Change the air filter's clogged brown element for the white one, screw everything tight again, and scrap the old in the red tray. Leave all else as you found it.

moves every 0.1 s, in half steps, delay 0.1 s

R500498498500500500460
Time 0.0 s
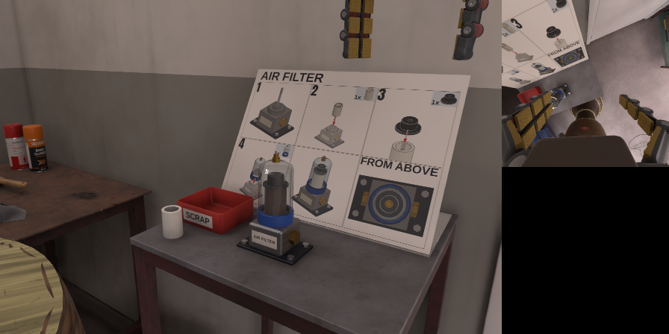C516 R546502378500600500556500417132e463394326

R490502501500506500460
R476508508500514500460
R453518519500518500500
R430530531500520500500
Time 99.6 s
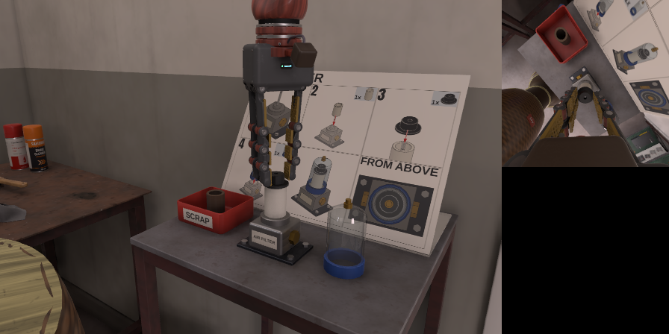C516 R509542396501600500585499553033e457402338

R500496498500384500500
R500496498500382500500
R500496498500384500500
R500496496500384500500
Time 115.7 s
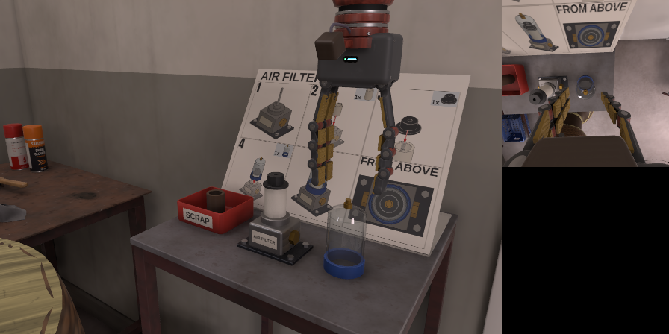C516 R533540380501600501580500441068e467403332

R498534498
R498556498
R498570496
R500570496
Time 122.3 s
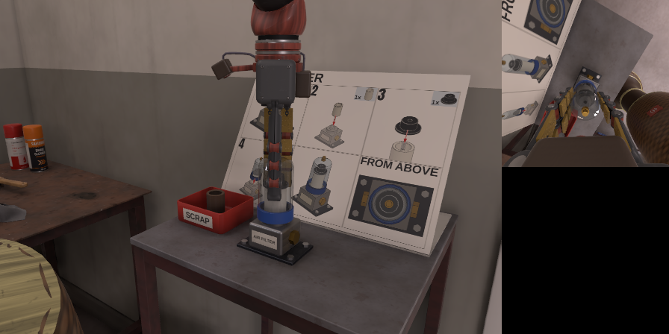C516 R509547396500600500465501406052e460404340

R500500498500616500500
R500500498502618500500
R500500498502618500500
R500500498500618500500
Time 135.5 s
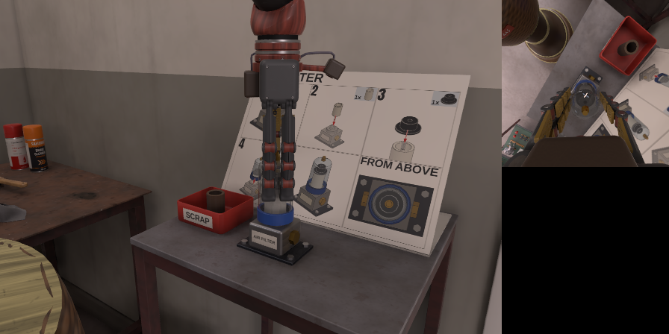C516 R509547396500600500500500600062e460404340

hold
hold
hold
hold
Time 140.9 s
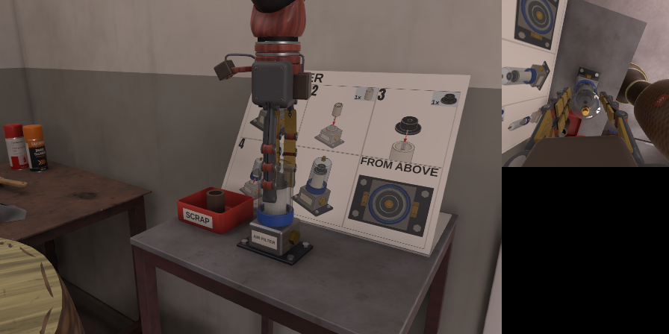C516 R509548396500600501498501400062e460404340

R500498498500388500500
R500496498500388500500
R500496496500388500500
R500496496500388500500
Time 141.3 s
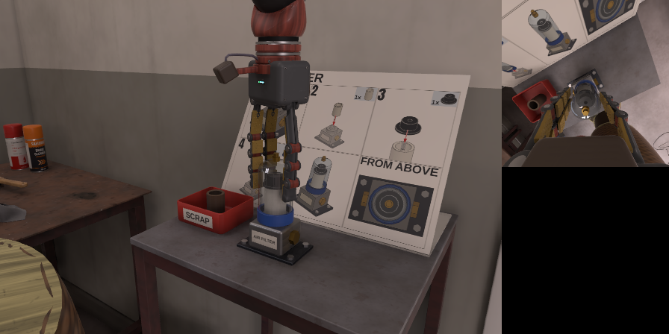C516 R509548396500600501562500422062e460404340

R498498496500388500500
R498498498500388500500
R500498498500388500500
R500496498500388498500
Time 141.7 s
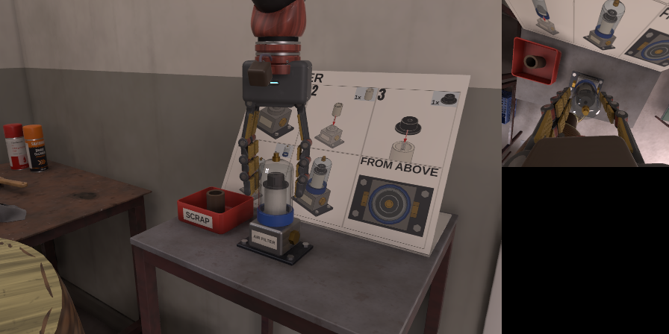C516 R509548396500600500600500498062e460404340

R500496496502388500500
R498496496502388500500
R500496496500388500500
R500498498500388498500
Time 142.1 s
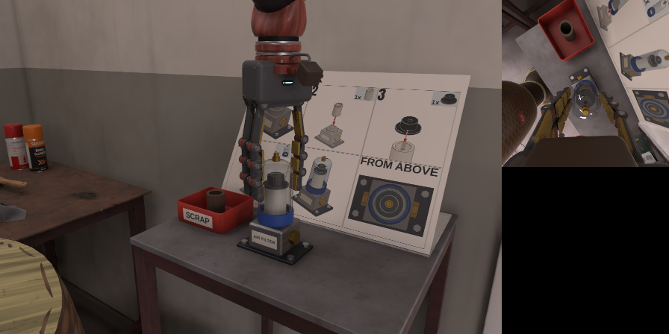C516 R509548396500600501578499562062e460404340

R500498498500388500500
R500498498500388500500
R500496498500394500500
R500496498500432500500
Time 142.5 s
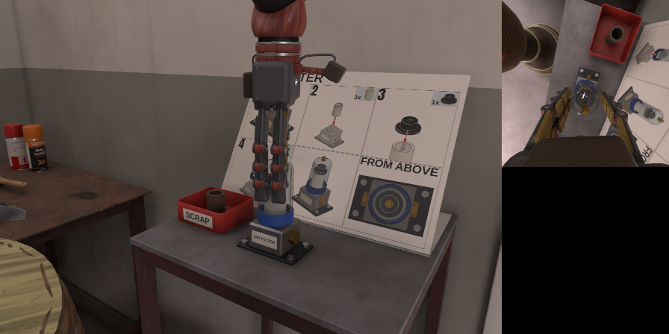C516 R509548396500600500512499599062e460404340

R498496496500472500500
hold
hold
hold
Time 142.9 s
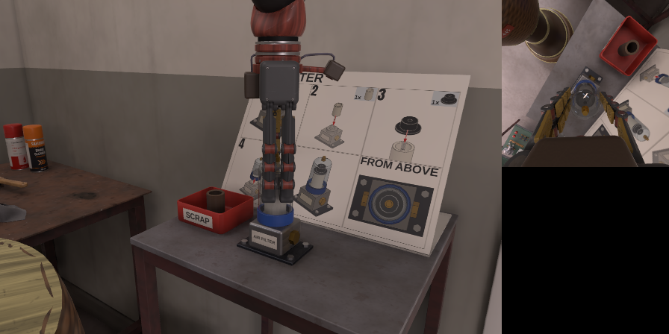C516 R509548396500600500500500600062e460404340

R500496498502500500481
hold
hold
hold
hold
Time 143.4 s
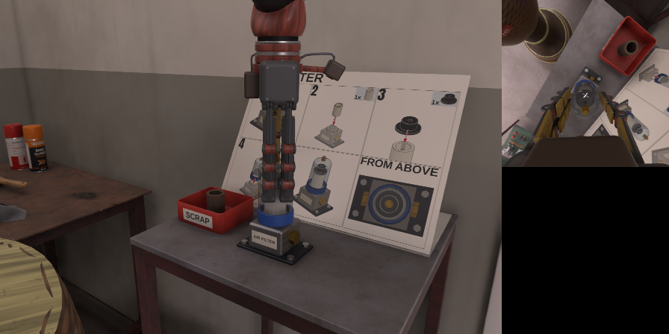C516 R509548396500600501500499600056e460404340

hold
hold
hold
R500498498500524500500
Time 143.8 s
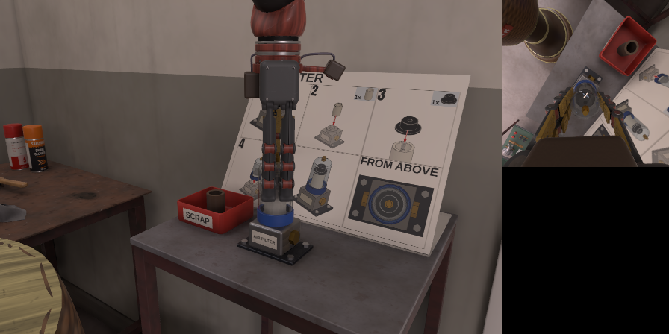C516 R509548396500600501500499600052e460404340

R500498498500566500500
R500498498500598500500
R500498498500610500500
R500498498500612500500
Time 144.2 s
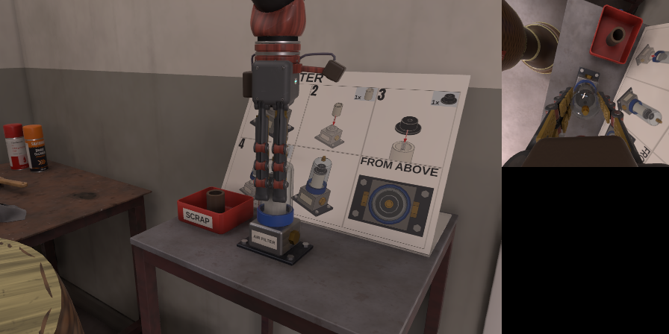C516 R509548396501600501546499589052e460404340

R500498498500612500500
R500498498500612500500
R500498498500612502500
R500498496502612502500
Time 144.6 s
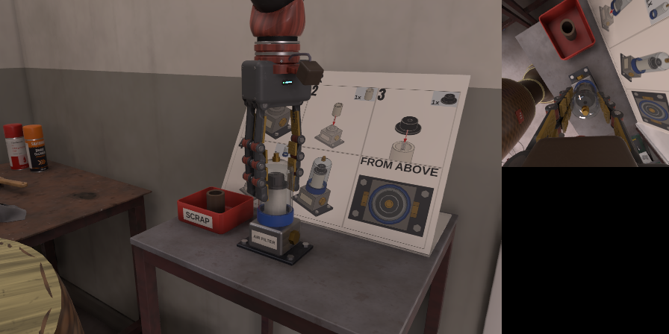C516 R509548396501600500595499530052e460404340

R500498496502612500500
R500498498502612500500
R500498498500612502500
R498498498500612502500
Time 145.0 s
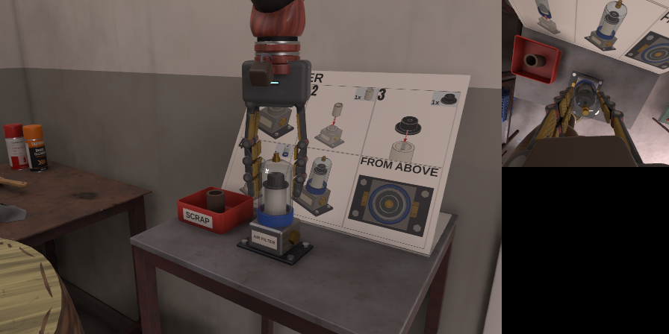C516 R509548396501600501589500454052e460404340

R498498498502612500500
R498498498502612500500
R498498498502612500500
R500498498502612500500
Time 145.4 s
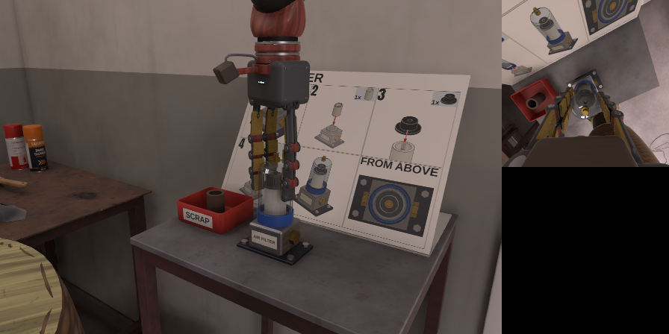C516 R509548396501600500530500405052e460404340

R500498498502612500500
R500498498502612500500
R500498498502612500500
R500498498502604500500
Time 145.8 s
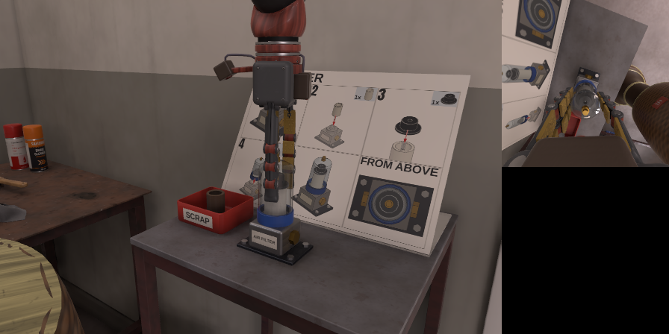C516 R509548396500600500454500411052e460404341

R500498498502590500500
R500498498502570500500
R500498498502552500500
R500498498502534498500
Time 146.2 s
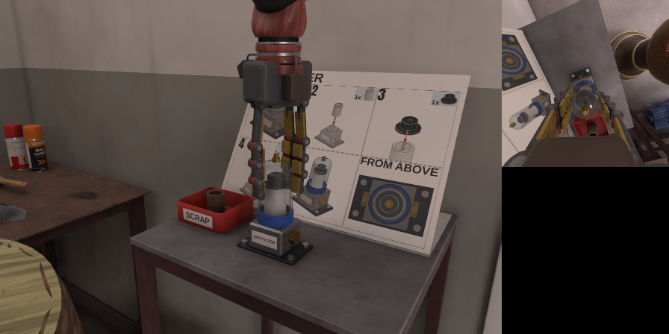C516 R509548396500600500413500450052e460404340

R498498498502518498500
hold
hold
R500498500500504500524
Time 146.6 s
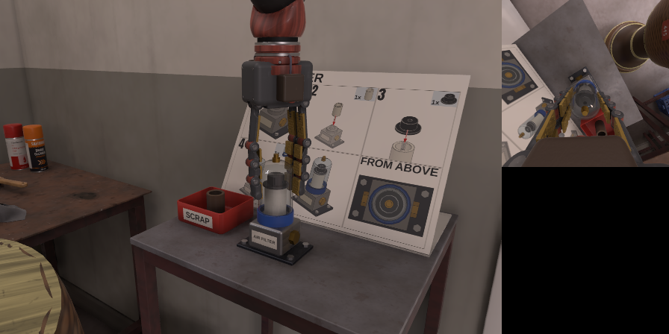C516 R509548396501600501409501459052e460404340

hold
hold
hold
hold
hold
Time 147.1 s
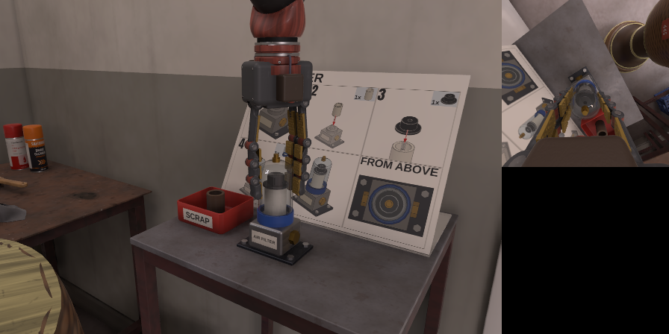C516 R509548396501600501409501460058e460404341

hold
hold
R498492496
R500476496
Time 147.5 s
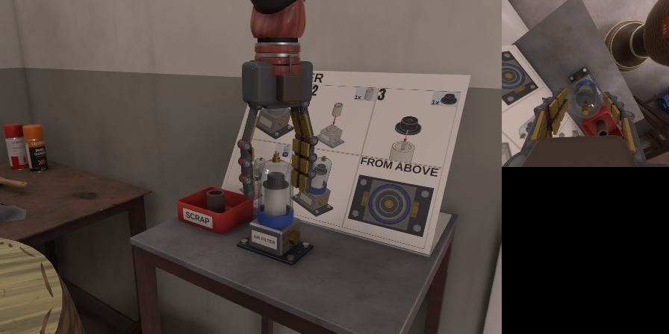C516 R509548396501600501408501460076e460404340

R500452498
R500420498
R498396494
R489390481
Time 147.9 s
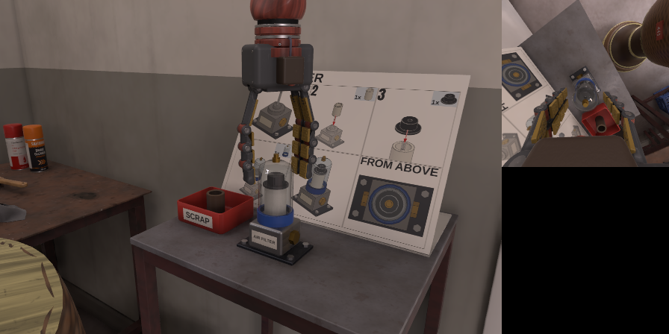C516 R509537396501600501408501460076e454399334

R476400464
R460420445
R454440435
R458462443
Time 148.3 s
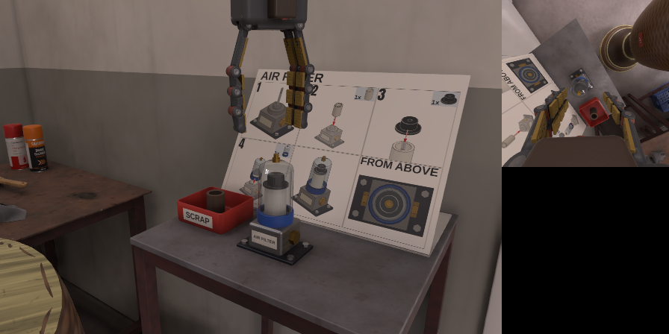C516 R504519389501600501408502460076e442392320

R473478460
R489490479
hold
hold
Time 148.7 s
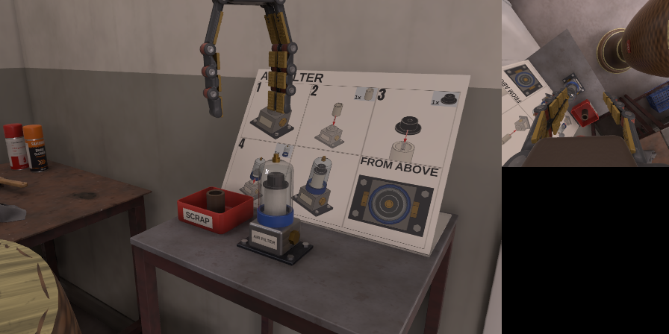C516 R499515382501600501408501460076e438391315

R498498496
hold
hold
hold
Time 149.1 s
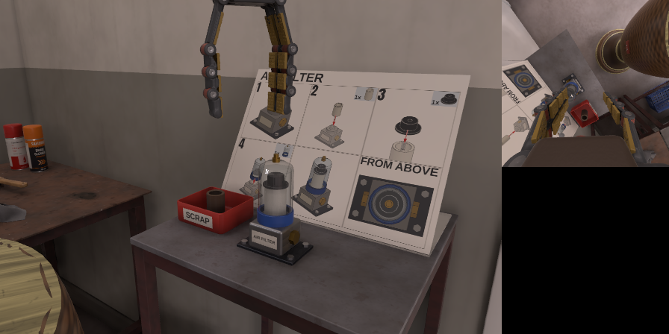C516 R499515382501600501408501460076e438391315

hold
hold
hold
hold
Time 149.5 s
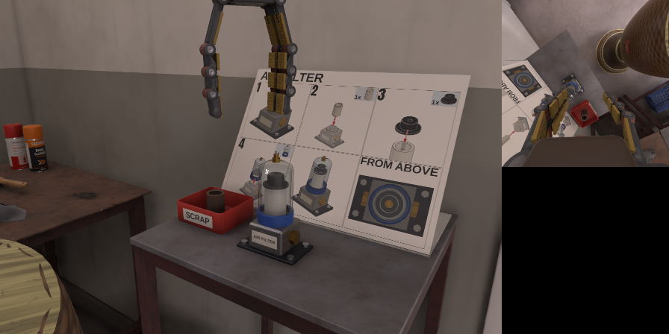C516 R499515382501600501408501460076e438391316

hold
hold
hold
hold
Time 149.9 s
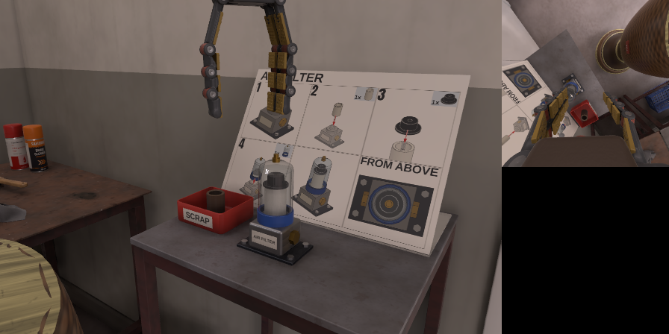C516 R499515382501600501408501460076e438391316

hold
hold
hold
hold
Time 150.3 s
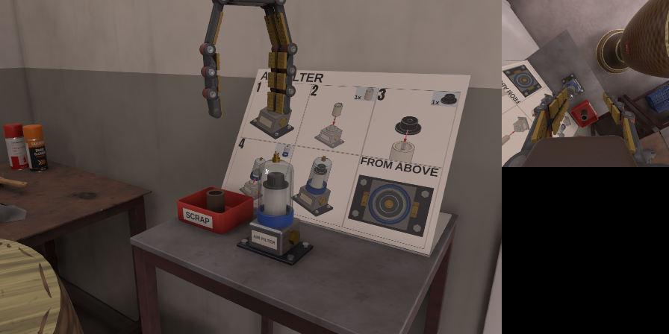C516 R499515382501600501408501460076e438391316

done
